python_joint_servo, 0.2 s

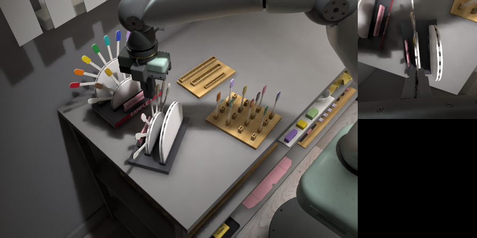R joints -36 32 3 71 -2 77 102, 508 361 205, 0 0 -100, -90 -45 0, 3. Torso joints 416. Camera 21 716 793, 48 -44 -76, -71 -70 -4
arm.servo_j([-0.626, 0.551, 0.050, 1.239, -0.027, 1.351, 1.784])
arm.gripper.move(0.003)
torso.move(0.416)

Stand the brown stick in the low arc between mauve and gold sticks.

arm.servo_j([-0.627, 0.552, 0.050, 1.251, -0.027, 1.339, 1.785])
arm.gripper.move(0.000)
